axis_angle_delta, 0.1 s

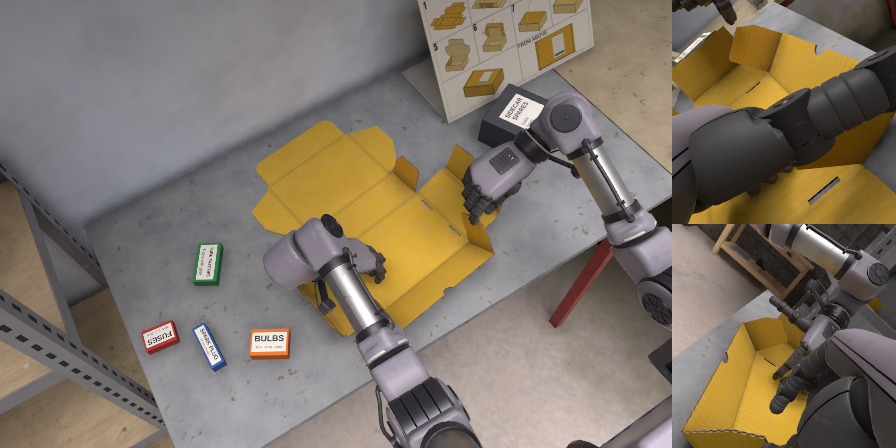R 479 -133 114, 5 23 -97, 0 97 23, 12, tips 15 27 124, 22 66 126, 5 43 74, -11 40 66, -27 37 60. L 518 109 17, -2 0 -100, -2 100 0, 58, tips 123 -11 37, 24 -84 126, 5 -83 125, -14 -81 122, -37 -92 108. Base. Camera 115 309 1028, 46 -20 -86, -52 -85 -8

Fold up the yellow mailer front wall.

right position: -0.3 0.3 -0.2; rotation: 0.42 0.90 -0.13 0.1; gripper: 1.2; thumb: 0.0 0.0 0.0; index: 0.0 0.0 0.0; middle: 0.0 0.0 0.0; ring: 0.0 0.0 -0.1; little: 0.0 0.0 0.0
left position: -1.0 0.8 -1.9; rotation: 0.87 0.47 0.14 3.7; gripper: 5.5; thumb: 0.1 0.0 0.0; index: 0.0 0.1 -0.1; middle: 0.0 0.4 0.3; ring: 0.0 0.0 0.0; little: -0.1 0.0 0.0
